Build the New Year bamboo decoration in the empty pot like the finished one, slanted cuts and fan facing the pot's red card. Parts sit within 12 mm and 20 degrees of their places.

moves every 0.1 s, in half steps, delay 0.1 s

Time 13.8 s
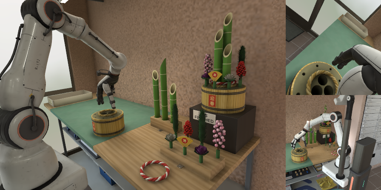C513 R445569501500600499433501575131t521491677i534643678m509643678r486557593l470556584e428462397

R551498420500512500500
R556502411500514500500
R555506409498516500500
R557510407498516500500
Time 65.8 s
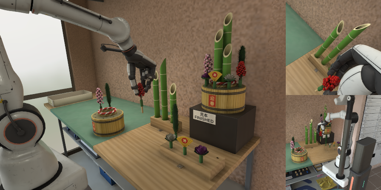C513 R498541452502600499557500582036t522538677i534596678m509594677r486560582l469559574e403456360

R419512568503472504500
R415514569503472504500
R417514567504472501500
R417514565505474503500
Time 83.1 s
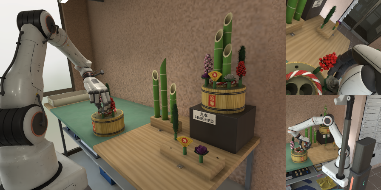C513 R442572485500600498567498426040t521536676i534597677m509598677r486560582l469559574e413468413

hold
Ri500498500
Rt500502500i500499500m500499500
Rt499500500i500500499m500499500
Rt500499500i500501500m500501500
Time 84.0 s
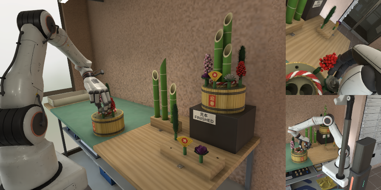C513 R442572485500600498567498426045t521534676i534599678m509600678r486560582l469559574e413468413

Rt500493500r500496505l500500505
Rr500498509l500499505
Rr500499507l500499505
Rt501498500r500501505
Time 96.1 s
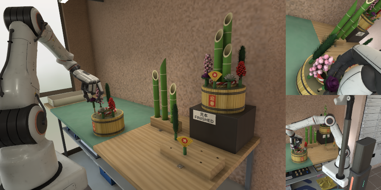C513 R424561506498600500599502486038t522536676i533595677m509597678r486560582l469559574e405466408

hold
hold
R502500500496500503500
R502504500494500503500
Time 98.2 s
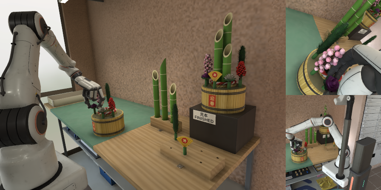C513 R424572506498600496599502486038t522536676i533595677m509597678r486560582l469559574e405468413

hold
hold
Rt501504499i500499500
Rt500501500m500499500
Rt500499500i500501500m500501500
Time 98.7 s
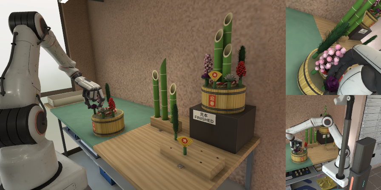C513 R424572506498600496599502486039t522536676i533596677m509596678r486560582l469559574e405469413

Rt500499500i500501500m500502500
Rt500498500i500503500m500502500
Rt500497500i500503500m500503500
Rt500494500i500506500m500506500r500499502l500499502
Rt500492500i500508500m500508500l501498505
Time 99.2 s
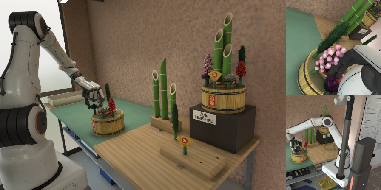C513 R424572506498600496599502486044t522534676i534598677m509599678r486560582l469559574e405469413

Rr500496505l500499505
Rr500499508l501498507
Ri500502500r500499507
Rr500501505l501498504
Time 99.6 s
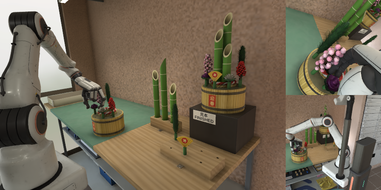C513 R424572506498600496599502486059t522526676i534606677m509607678r486556587l469557580e405469413

R502494498r500500503l500500502
R502476498r500500503l500500502
R502454498
R500442498500498500500
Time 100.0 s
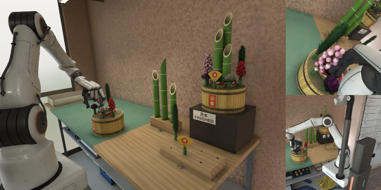C513 R424570506498600496599502486060t522526676i534607677m509607678r486557593l469556584e405468412

R503438495t500503500i500499500m500497500
R520440487499490504500t500508500i500493500m500492500
R539438478497480508500t500512500i500489500m500488500
R559438463498474512500t500511500i500490500m500488500
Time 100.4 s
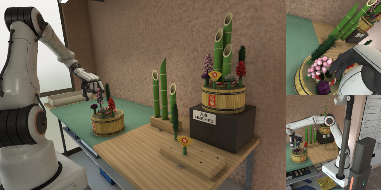C513 R425558505497600496599502489055t522528676i534605677m509604678r486557594l469556585e406465407

R572440453496470515500t500509500i500490500m500495500
R579450444496468513500t500502500i500497500m500495500
R580460440496468513500t499502500i500497500
R579468434496468513500t499502500i500497500
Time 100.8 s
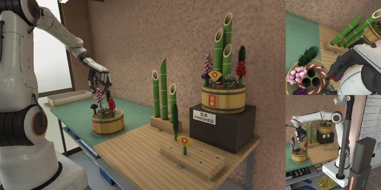C513 R440546496488599491599513511032t522540676i534593678m509593678r486557594l469556585e412458391

R579476432497468510500t500501500i500500501r500500499l501500499
R579482430499470508500t501505499i500498500m499498499r500501496l501500497
R578488426501470508500t501500500i500501500m500499500r499500500l501500500
R578492424501472508500t500503499i500498499m500498499r500500499l500500499
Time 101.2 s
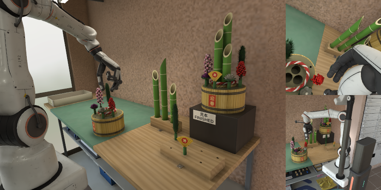C513 R456541481482597485591522534028t521542676i534592678m509590678r486557593l470556584e414456375

R578496426503474506500t500499501i500499501m500501501r500500502l500500502
R580502426503474504500t500501500i500499500m500499500l500499500
R578506424504474501500t500504500i500498500m500498500r500501497l500500497
R574508426504478499500t499500500i500499500m500501500r500500501l500500501
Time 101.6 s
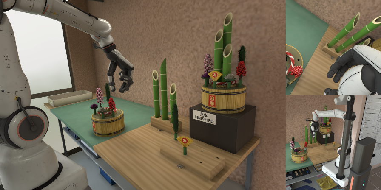C513 R473540465479596483581527553026t522543676i534590678m509590678r486557593l470556584e411455365

R572508429506480497500t500499500
R575512430506480497500i500501500l501500502
R575514430505482495500
R575516432505484495500
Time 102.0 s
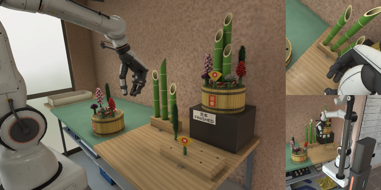C513 R489543449482597484571524567026t521543676i534590678m509590678r486557594l470556585e408455363

R577518430505486495500
R577520432507486493500
R577524430507486493500
R577526432507486491500
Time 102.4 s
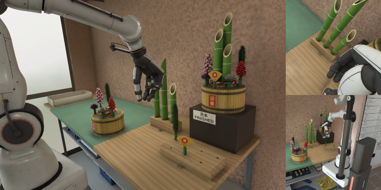C513 R505547434487598487563519575026t522543676i534590678m509591678r486557594l470556584e409455365

R579530432507486491500
R575534434507488493500
R574538437507488493500
R574544441507486491500
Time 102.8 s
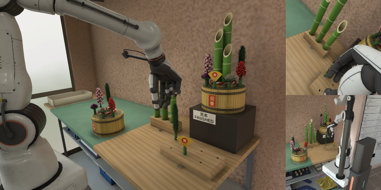C513 R522554420492599492555511582026t522543676i534590678m509591678r486557594l470556584e419455368

R571552447509484491500
R565562458509484493500
R552564470507486493500
R530556485505490495500
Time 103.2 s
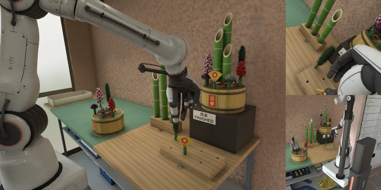C513 R538565409498600498546503589026t522543676i534590678m509591678r486557594l470556584e435458369

R512542496
R500522500
R496506501
hold
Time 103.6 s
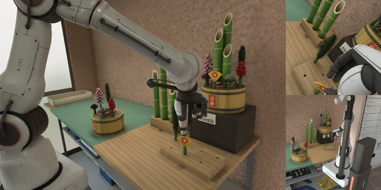C513 R543574407499600500542500591026t522543676i534590678m509591678r486557594l470556584e444461368

hold
hold
hold
R498498502
R496498503
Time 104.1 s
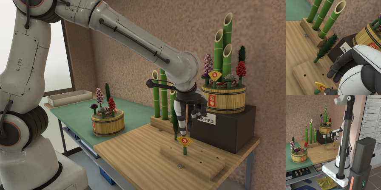C513 R542574407500600500542500591026t522543676i534590678m509591678r486557594l470556584e443461369

hold
hold
hold
R498510500
R500524498
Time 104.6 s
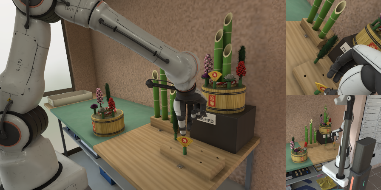C513 R542574407500600500542500591026t522543676i534590678m509591678r486557594l470556584e443461369

R498538498
R498544498t500502500i500498500m500497500
R498536500t500504500i500496500m500495500
R498522500i500496500m500495500
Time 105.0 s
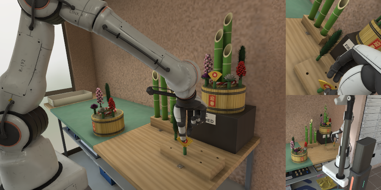C513 R542582407499600500542500591026t522543676i534590678m509590678r486557594l470556584e447462369

R498510500t500503500i500495500m500495500
R498506500t500503500m500497500
Rt499500500i500499500m500499500
Rt500504499i500498499m500498499r500500497l500500498
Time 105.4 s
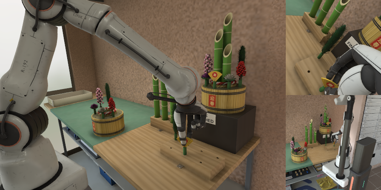C513 R542585407500600500542500591016t522547676i534584678m509584678r486557594l470556584e448463369

Rt500499500i500501500m500499500r499500500l500500501
Rt500502500i500498500m500498500r500500499l500500499
Rt500499501i500500501r500500501l500500501
Rt500503500i500496500m500495500r500500501
Rt500504500i500495500m500495500
Ri500495500m500495500
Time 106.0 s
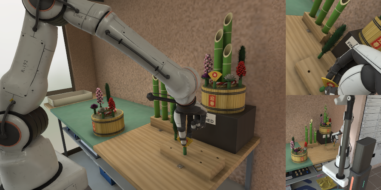C513 R542586407500600500542500591012t522549676i534583678m509581678r486557593l470556584e449463369

Rt500503500i500495500m500495500
Rt500503500i500495500m500496500
Rt499503501i500495500
Rt500501500i500499500
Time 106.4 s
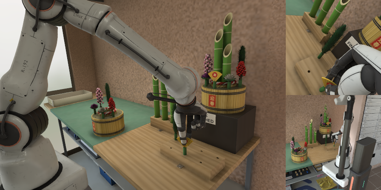C513 R542586407500600500542500591001t522553676i534577678m509575678r486557594l469556584e449463369

Rt500505498i499499498m500498498r500501497l501500498
Rt501506497m500497498r500500496l501501496
Rt501508498i499496499m500495499r500500496
Rr500500496l501501496
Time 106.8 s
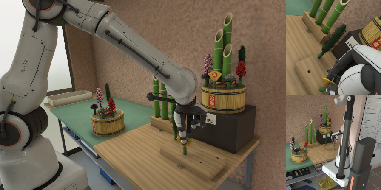C513 R542586407500600500542500591000t522554676i534576677m509574677r486557592l470556583e449463369

Rt500506499m499496499r500500496l501501497
Rr500501496l500501497
R498488498r500501496l500501497
R500466498
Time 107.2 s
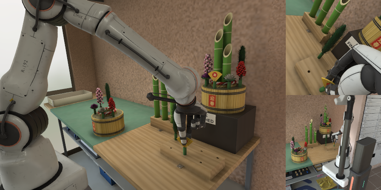C513 R542586407500600500542500591000t522553677i534575678m509573678r486557587l470557578e448463369

R500446500t501508498r500501497l500501497
R498438500500502500500
R488432502500506500500t501507498r499502498
R475424506500512500500
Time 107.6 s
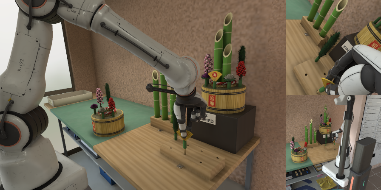C513 R542576407500600500542500591000t522554677i534575678m509573678r486558583l469559575e443461369

R460418516500516500500
R449414528498516500500
R443418539498514500500
R438422546498510500500
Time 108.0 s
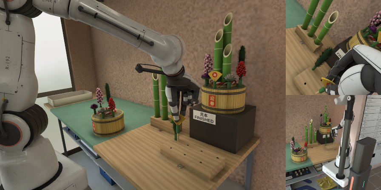C513 R535559410501600500552500585000t522554677i534575678m509573678r485560582l469559574e427456368

R435432552500508502500
R431436557500508502500
R430444559
R426450563498502502500
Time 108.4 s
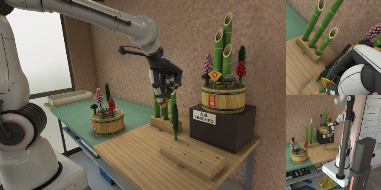C513 R521544421501600499559500581000t522554677i534575678m509573678r485560582l469559574e409455366

R424456564498502502500
R425460566500502502500
R421464566
R420470564501500504500
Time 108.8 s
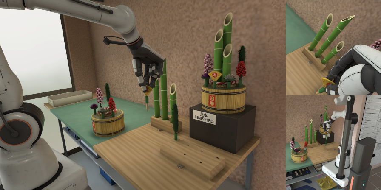C513 R505534435501600498560501580000t522554677i534575678m509573678r485560582l469559574e398456360

R419474565
R419478567
R417482565500498502500
R415486565
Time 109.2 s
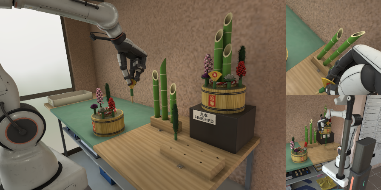C513 R488528450500600498561501579000t522554677i534575678m509573678r485560582l469559574e396458352

R414492563
R412496563501500504500
R412502561
R412508561501502504500
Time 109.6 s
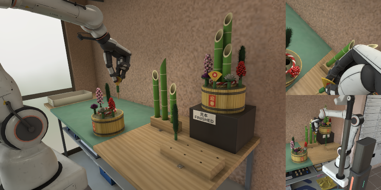C513 R469526464500600497560502580000t522554677i534575678m509573678r485560582l469559574e400458348

R413514557502504502500
R413520557502504502500
R415530555502506502500
R417540553502510502500
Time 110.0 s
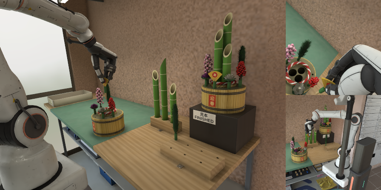C513 R451529477500600498562502578000t522554677i534575678m509573678r485560582l469559574e407457350

R424552548503514504500
R433562540503516504500
R448574532500518502500
R466580519500518502500
